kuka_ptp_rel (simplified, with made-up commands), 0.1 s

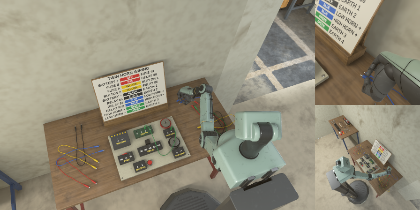R joints 22 31 70 32 -78 -35, 720 -114 51, -6 20 -98, 95 30 0, 0, tips 22 42 129, 25 65 131, 9 54 75, -14 52 67. Torso joints 676. Base. Camera -202 447 1574, 52 -21 -83, -34 -94 3

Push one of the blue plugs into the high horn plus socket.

PTP_REL {A1 -0.75, A2 -1.13, A3 0.43, A4 -0.47, A5 0.94, A6 -0.99}
SET_thumb({thumb_x -0.4, thumb_y -0.9, thumb_z 0.6})
SET_index({index_x 0.1, index_y 1.5, index_z 1.0})
